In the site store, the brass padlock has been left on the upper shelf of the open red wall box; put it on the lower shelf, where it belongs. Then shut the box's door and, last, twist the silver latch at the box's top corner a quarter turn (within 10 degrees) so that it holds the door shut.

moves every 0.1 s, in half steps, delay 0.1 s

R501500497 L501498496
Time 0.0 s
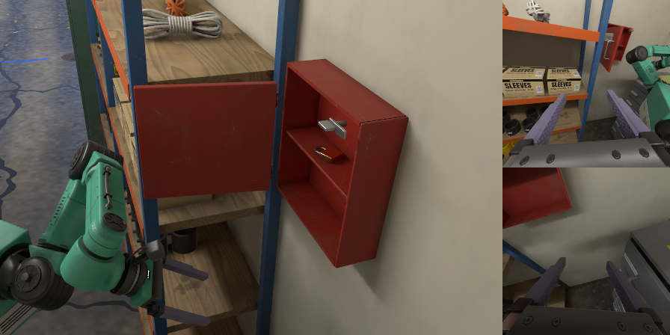C533 R491680408578558525511527404080e428644462 L326651529597524505510477403080e268699489

R508492506499496498500
R521482519497492497500
R537468536496486493500
R553456554495482491500
R563446566494478489500
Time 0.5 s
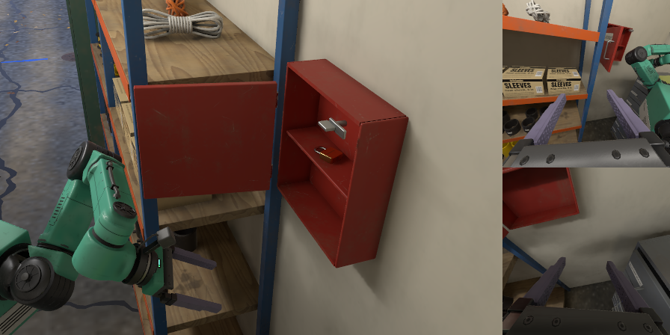C533 R496675414578556529519524405080e427644463 L326651529597524505510477403080e268699489

R565442571494478487500
R566440573495478485500
R564440574495478485500
R561442573497480484500
R559444571499482484500
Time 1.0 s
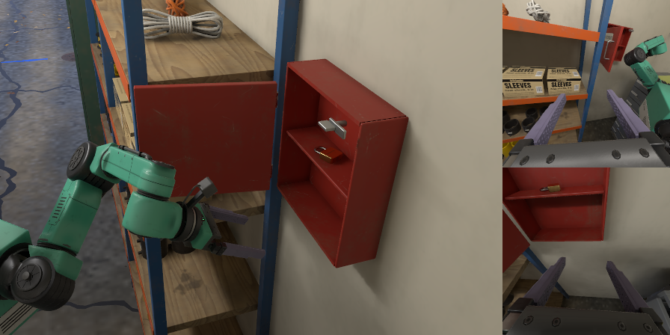C533 R514660434576550542540515410080e427646465 L326651529597524505510477403080e268699489

R558446568499482484500
R555448566499484485500
R552452563500486487500
R549452562500486487500e513494489
R546454557502488487500e515492487
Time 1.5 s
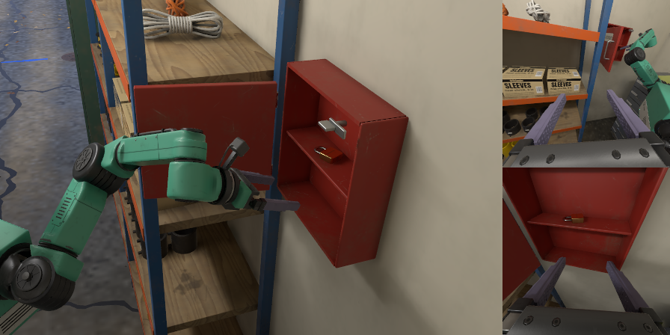C533 R528647453574542552554508416080e430646463 L326651529597524505510477403080e268699489

R543456555502488487500
R539460550502490487500
R539462548503492489500
R535466543501492489500
R529470537501492491500
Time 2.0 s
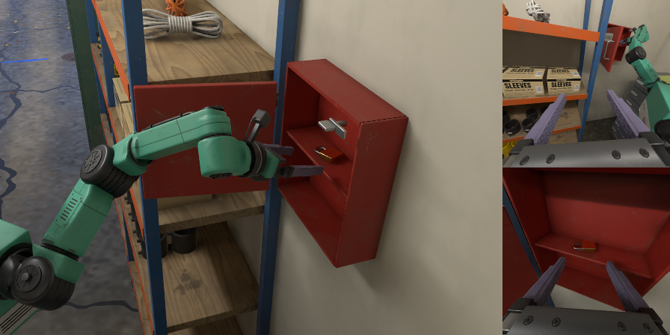C533 R538637467573535559562503422080e435645460 L326651529597524505510477403080e268699489

R519478521502496493500
R508488506
hold
hold
hold
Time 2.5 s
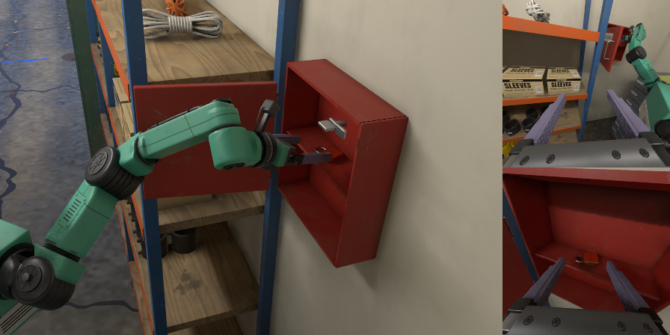C533 R543633473572531562565500424080e438645458 L326651529597524505510477403080e268699489

hold
hold
R502498493
hold
hold
hold
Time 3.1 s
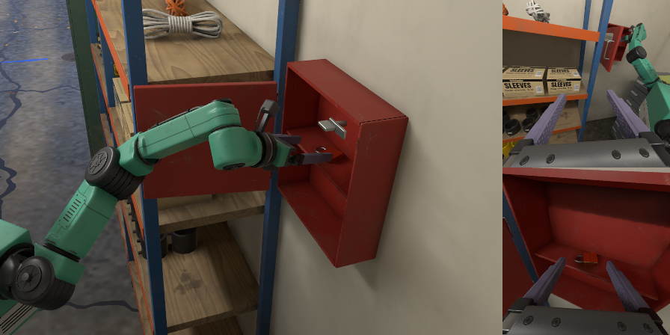C533 R543633472572531562565500424080e439645458 L326651529597524505510477403080e268699489

R501500497
R511504507500498500500
R521508519500496500500
R528510522500496500500
R531512524500496500500
R526514523500496500500
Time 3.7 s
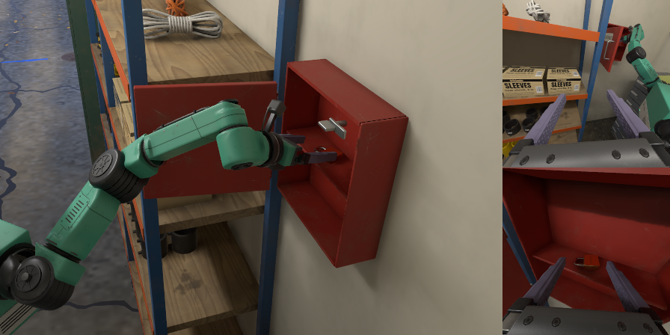C533 R546634476571531563567500425080e442646456 L326651529597524505510477403080e268699489

R523514518
R517514513502498499500
R511514509
R505510503
hold
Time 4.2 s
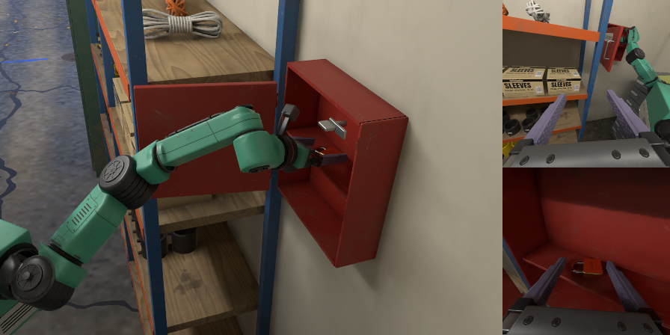C533 R552638481569531565568500427080e446648455 L326651529597524505510477403080e268699489

hold
R499498496500500500460
R499498498500500500460
R499498498500500500460
R499500496500500500460
R499500496500500500490
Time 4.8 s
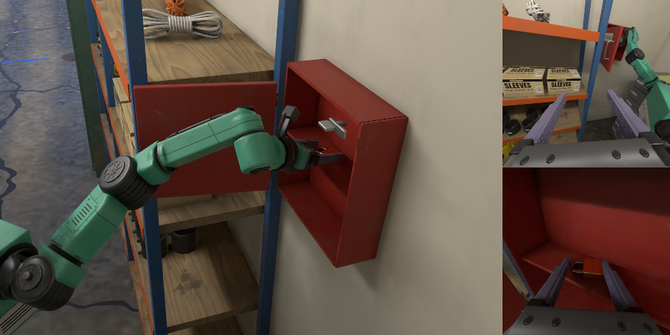C533 R553639481569531565568500427061e446648455 L326651529597524505510477403080e268699489

R499500496500500500490
R499498496500500500490
R496490495
R493482492
R489478485
R484480482
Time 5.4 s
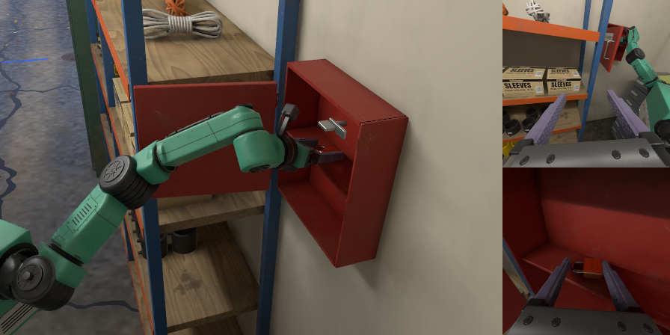C533 R552638481569531565568500427061e446648455 L326651529597524505510477403080e268699489

R487486487
hold
hold
hold
hold
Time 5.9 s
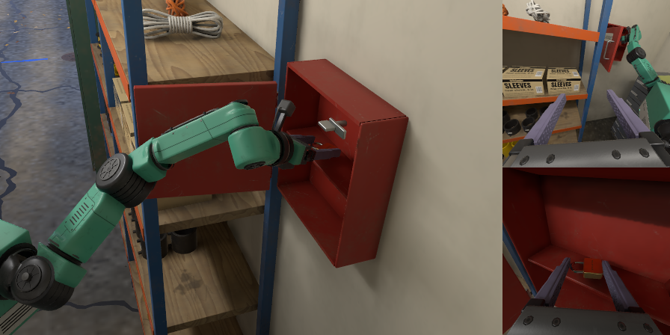C533 R550635479569531565568500427061e445646455 L326651529597524505510477403080e268699489

hold
R496496495
hold
hold
R497498499
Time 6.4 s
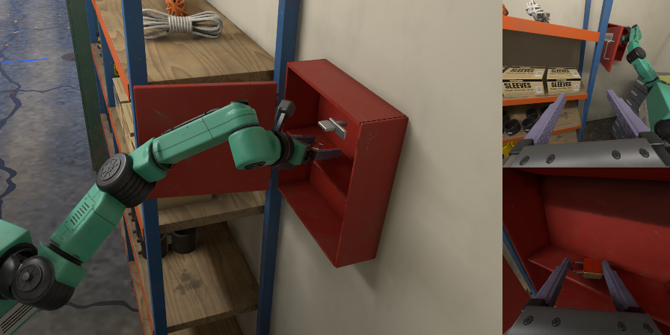C533 R550635479569531565568500427061e445646455 L326651529597524505510477403080e268699489

hold
hold
R482498485500502500500
R464498472499504498500
R447500465501506497500e452492528
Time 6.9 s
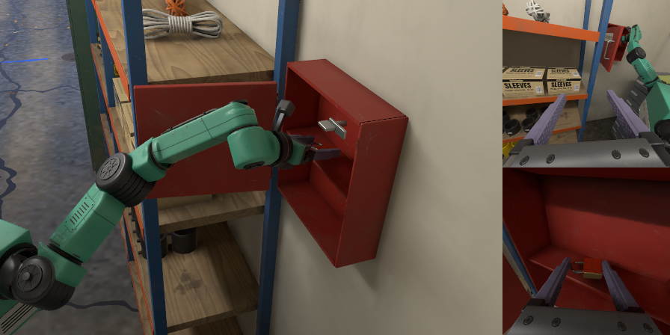C533 R550635479569531565568500427061e443646456 L326651529597524505510477403080e268699489

R439506461500508500500
R441528462501510502500
R453552467500510500500
R474576479498510501500
R492590490499510503500
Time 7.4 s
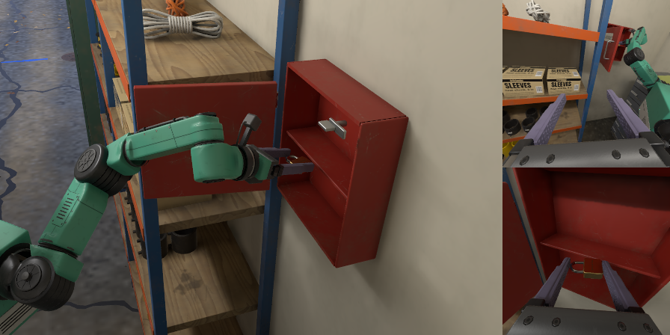C533 R536639470574530560563500422061e430647465 L326651529597524505510477403080e268699489

R503596495499508503500
R508596498501508502500
R518586503500510500500
R530574509500510500500
R547554516500508500500
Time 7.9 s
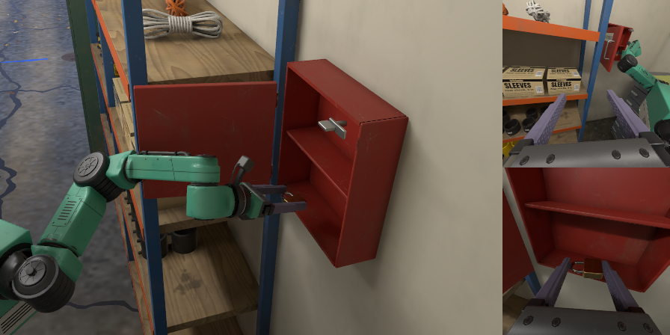C533 R536665469579530553555500417061e426658472 L326651529597524505510477403080e268699489

R558536523500508500500
R561520525500506500500
R556512524500506500500
R543514517
R532518513502504499500
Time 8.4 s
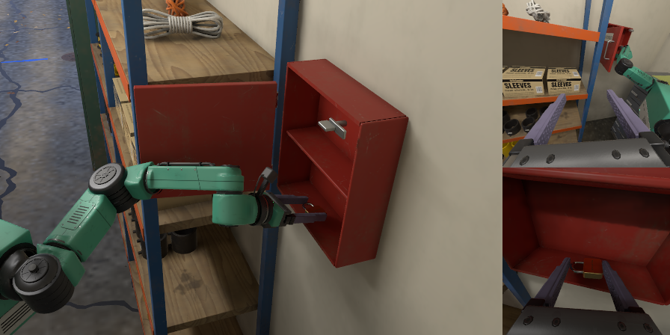C533 R550675476582531548550500413061e434665472 L326651529597524505510477403080e268699489

R516516505
R506516500500500500519
hold
R499502498
hold
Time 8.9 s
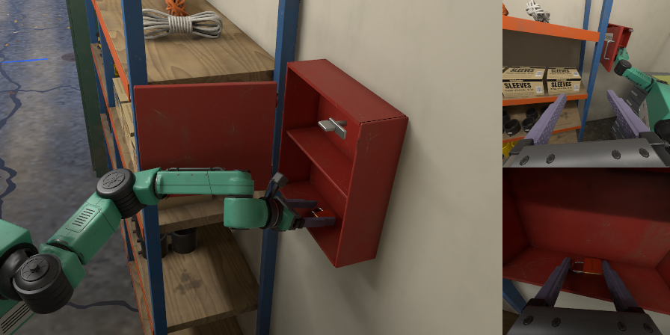C533 R555679478583531547549500413062e437667472 L326651529597524505510477403080e268699489

hold
hold
hold
hold
R481490487
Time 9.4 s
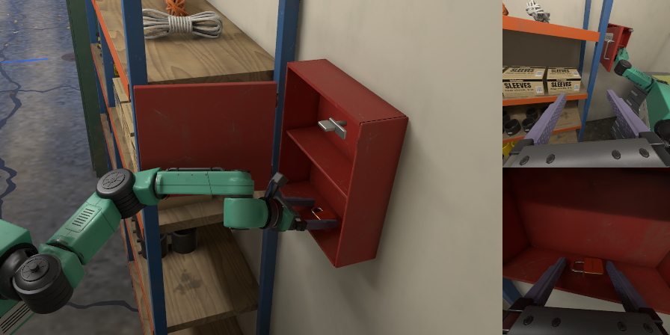C533 R555680478583531547549500413080e436667472 L326651529597524505510477403080e268699489

R463478476
R445468467
R436458464497498499460e456470506
R433438474491494497460e456466502
R436420489482488497460
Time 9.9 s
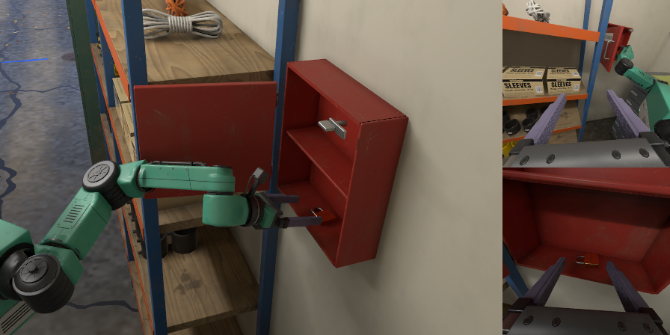C533 R544674472583531547549499413080e429663474 L326651529597524505510477403080e268699489

R444406510473480494460
R452396526466474492460
R452390532463470489500
R448390534463468485500
R440392536464466480500
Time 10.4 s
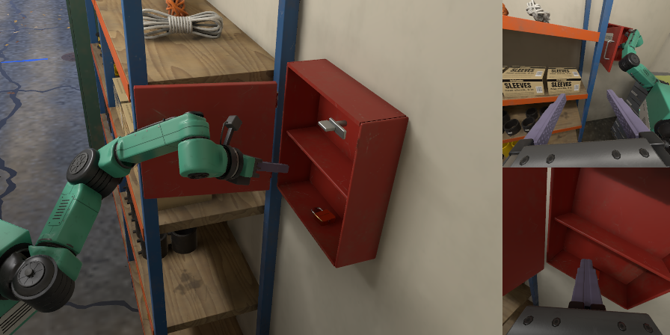C533 R528646477575539554565471430000e423654471 L326651529597524505510477403080e268699489

R435394538463466478500
R431396539465464476500
R427398541467462475500
R423400542468460473500
R419406543469460470500
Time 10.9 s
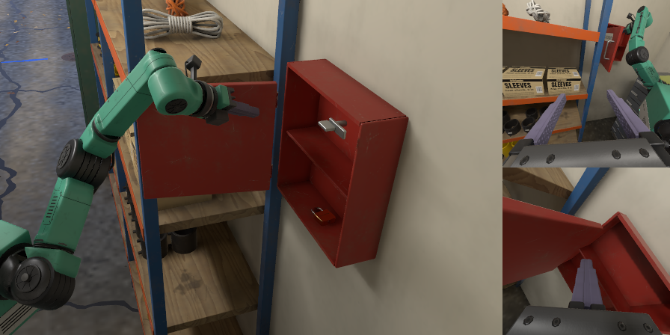C533 R509618489565544562572439468000e421644464 L326651529597524505510477403080e268699489

R416420552469460468500
R415442563468460473500
R424486571467466481500
R440526574468474492500
R461552569475482500500
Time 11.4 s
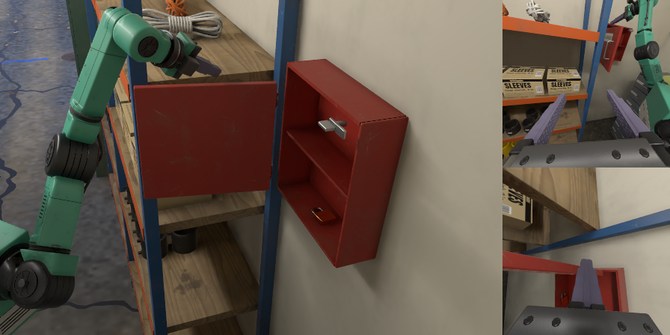C533 R488605505554551567560421513000e419635457 L325651529597523505510477403080e268699489

R477558554480488504500
R489548518485494505500e490510516 L503498497
R496532489491496505500
R500514479497498503500
hold
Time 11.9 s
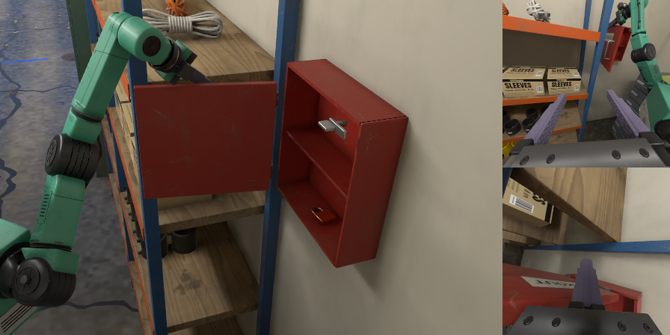C533 R483617513546562563560426529000e417638461 L326651530597524505510477403080e268699489

hold
R501500497
hold
hold
hold
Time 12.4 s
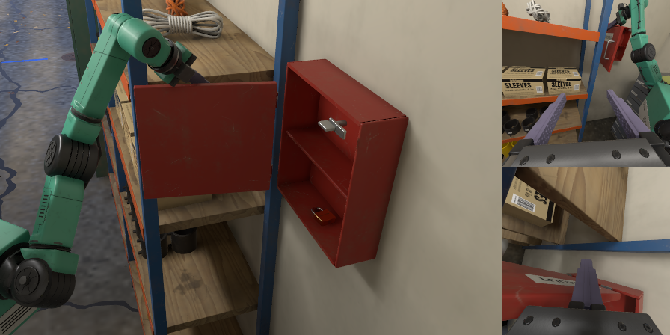C533 R483617513546563562560426530000e417639461 L326651530597524505510477403080e268699489

hold
R502498493
R504498492
hold
hold
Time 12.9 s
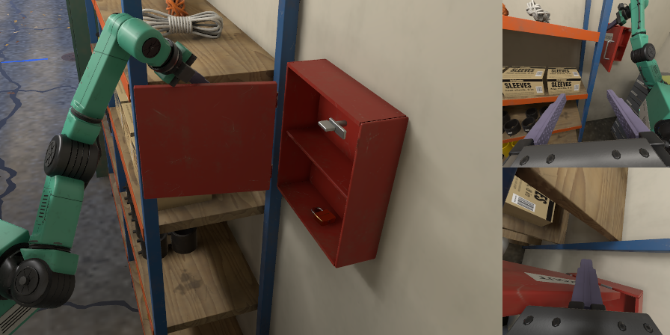C533 R483617512546563563560426529000e417639461 L326651529597524505510477403080e268699489

hold
hold
R505498482498502501500
R508498468496506501500
R510500455495512504500
R512500446496516506500
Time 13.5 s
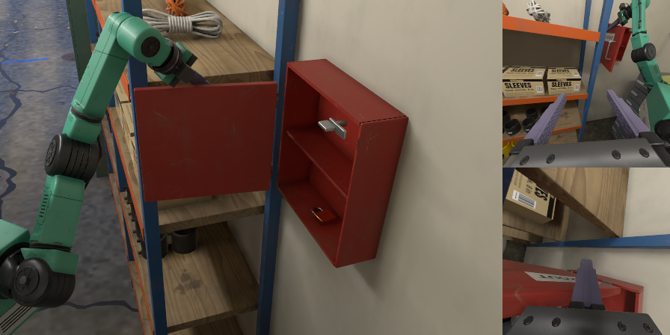C533 R484617509548564560562427529000e417638460 L326651530597524505510477403080e268699489

R517500436496520506500
R521500428497522503500
R526500424498522501500
R533498426500520500500
R542498430501518497500
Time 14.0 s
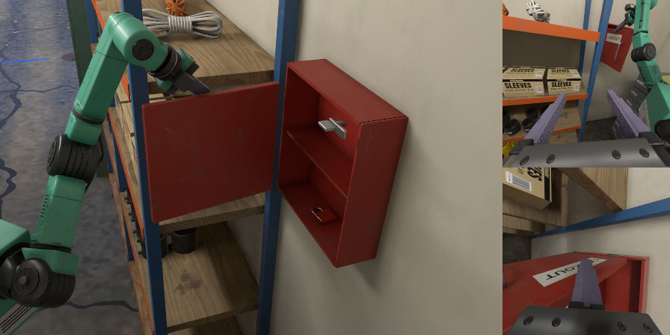C533 R489617492556567548568429519000e418638460 L326651529597524505510477403080e268699489

R549500431504516492500
R556500438508514487500
R559498443512512484500
R564496450513510481500e509510508
R568496457513506481500e510510505
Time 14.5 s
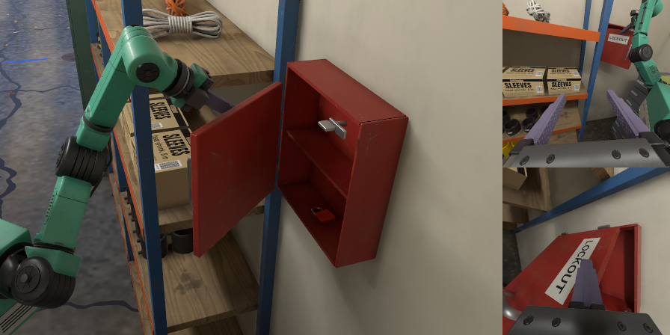C533 R502617477568558545562422506000e422640461 L326651530597524505510477403080e268699489

R572496464512504479500
R575498472512504479500
R577500479512504479500
R578500487512506479500
R572498494509506482500
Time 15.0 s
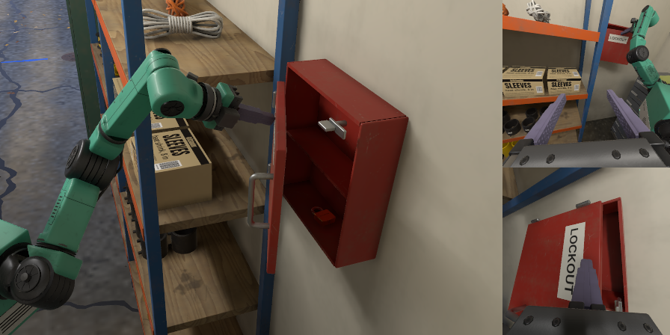C533 R521616470579539548547412494000e427643462 L325651529597524505510477403080e268699489

R561498501508504487500
R549500503505504490500
R539500502504504492500
R526498502504502494500
R519498500503502497500
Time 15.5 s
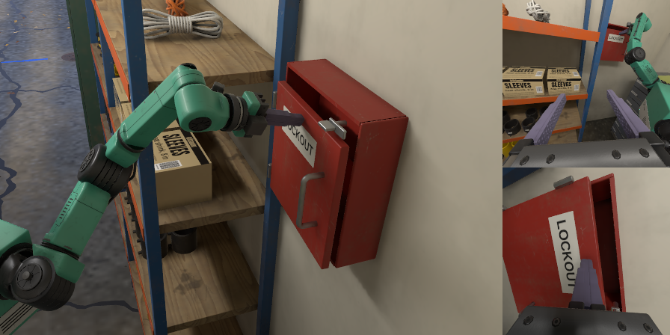C533 R535616471584528546537408488000e433646462 L326651529597524505510477403080e268699489

hold
R504500499
R504500499
hold
R503498497499500498500
R493490485491502492500
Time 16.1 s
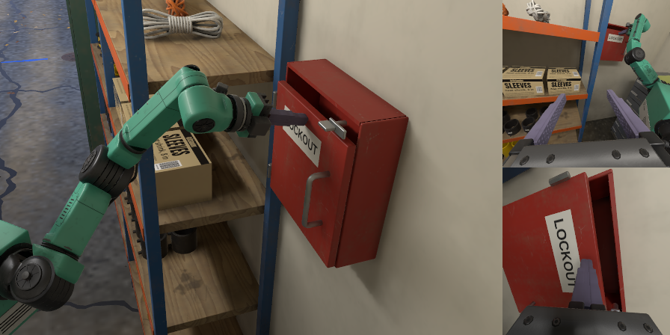C533 R536616472585526546536408487000e434646462 L326651529597524505510477403080e268699489

R484480470481506485534
R478472452474508479500
R476468438475510474500e482500508
R485468427481508475500
R496472423489506478500
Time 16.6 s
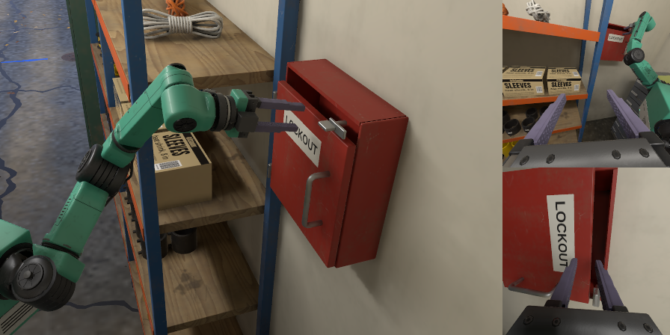C533 R532610462591519536519402503034e431647464 L326651529597524505510477403080e268699489

R511478423498502480500
R521484428505500482500
R528488436508498485500
R528488449509498489500
R533492472506500492500
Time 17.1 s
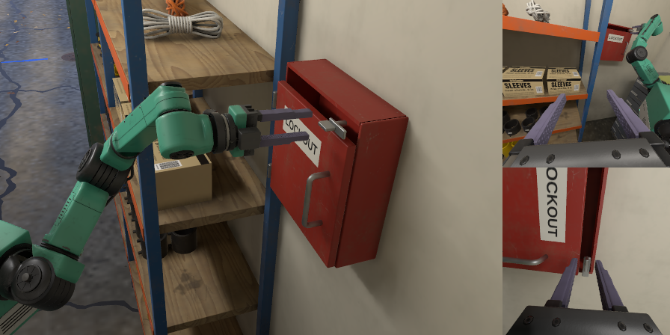C533 R535605444593503536503400502034e433644460 L326651529597524505510477403080e268699489

R536496495
R534498508
R528500510
R516500503
hold
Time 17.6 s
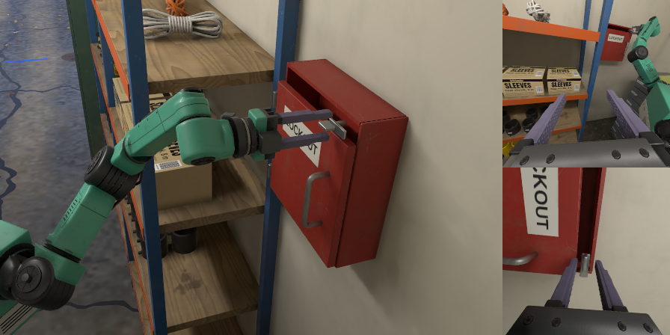C533 R544604444593500536500400501034e438643457 L326651530597524505510477403080e268699489

hold
R499498496500500500466
hold
hold
hold
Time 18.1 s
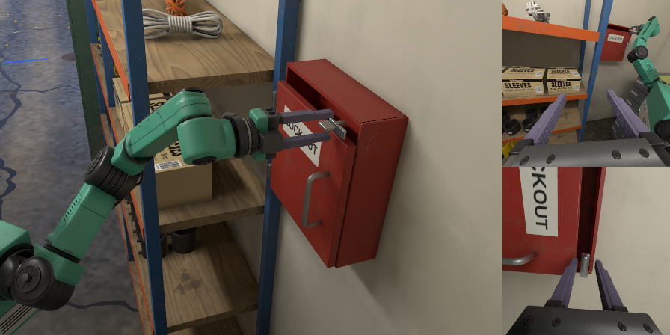C533 R544604444593500536500400501020e439643456 L326651529597524505510477403080e268699489

hold
hold
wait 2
R499494496514500504500
R499494496531500511500
R499494496550500517500
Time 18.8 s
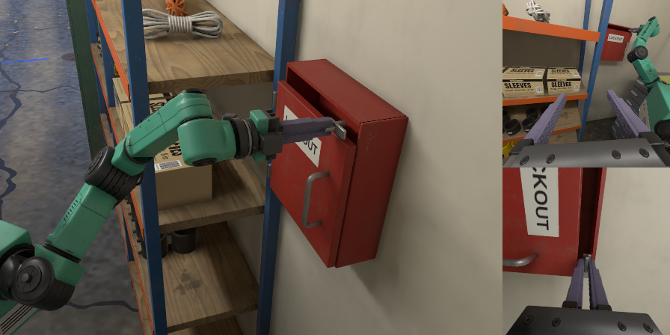C533 R544605444593500536501400497008e438644457 L326651529597524505510477403080e268699489

R499494496562500524500
R499494496569500526500
R499494496572500527500
R501492496572500527500e489482491
R501492496572500527500
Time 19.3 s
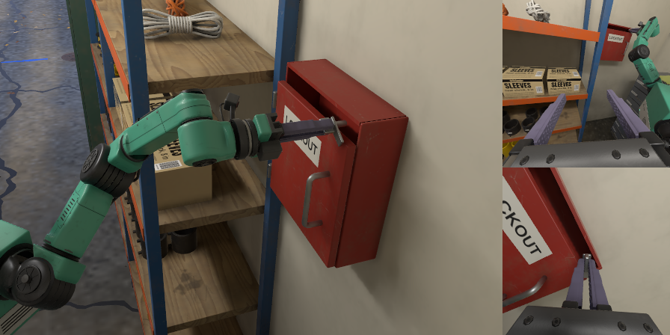C533 R544605444593500536521418447008e436641456 L326651529597524505510477403080e268699489

R501492496572500527500
R501492496572500527500
R500490494569500526500
R500490494564500523500
R500490494552500517500
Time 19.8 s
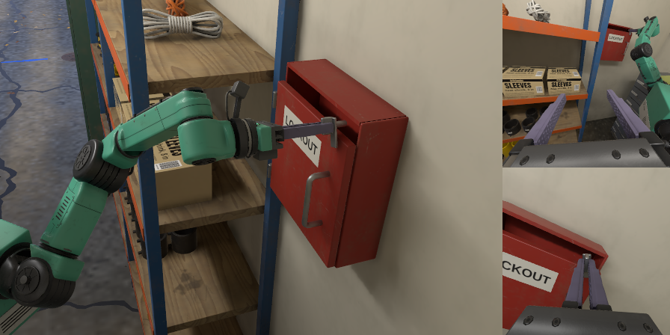C533 R544605444593502535534472410008e434638455 L326651530597524505510477403080e268699489

R500490494537500509500
R502490493520500504500
hold
hold
hold
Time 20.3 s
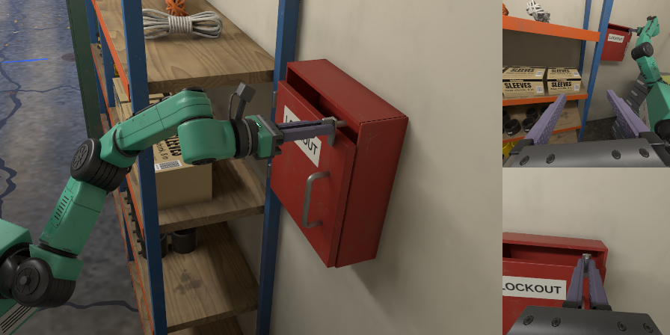C533 R544605444593502536536500407008e433638454 L326651530597524505510477403080e268699489

R500500494500500500500
hold
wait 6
R501498496500500500526
hold
hold
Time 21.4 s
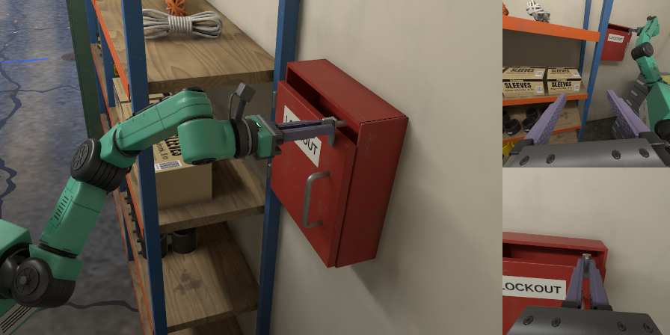C533 R544605444593501536536500407025e433638454 L326651529597524505510477403080e268699489

R499500496
R495500497502500499500
R478496490504500499500
R457492478
R435492462
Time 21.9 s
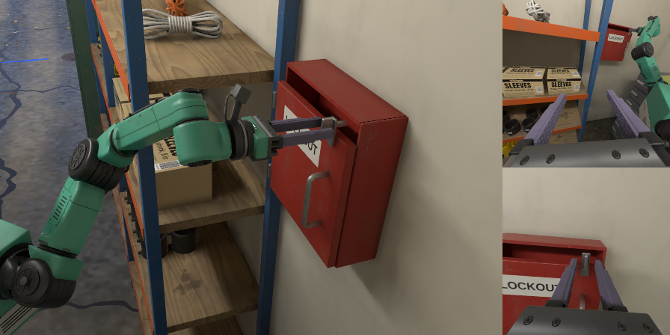C533 R541605443593500536536501407034e432638455 L326651530597524505510477403080e268699489

R424496453
R433498456
R453500465
R479502480
hold
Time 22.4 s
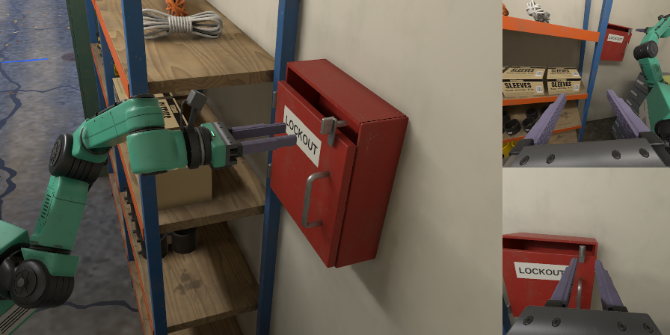C533 R525604434593500536536501407034e422635456 L325651529597524505510477403080e268699489

hold
hold
hold
hold
hold
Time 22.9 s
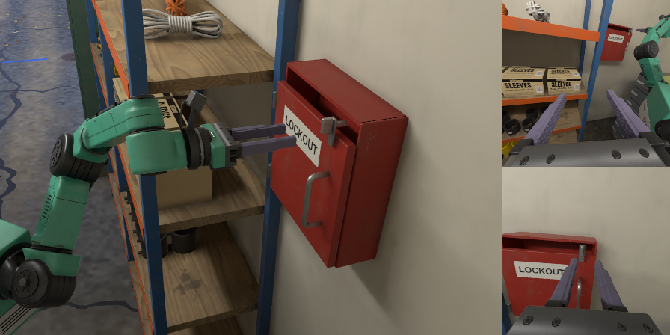C533 R525604434593500536536501407034e422635456 L326651529597524505510477403080e268699489

R499500496
hold
hold
hold
hold
